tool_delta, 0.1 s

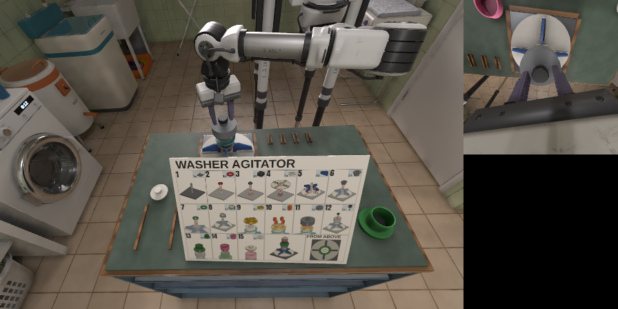R -56 429 486, 1 100 0, -95 1 -32, 42. Base. Camera 627, -5 78 62, 100 7 0

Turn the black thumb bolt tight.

R500499500500500439500 B500500500
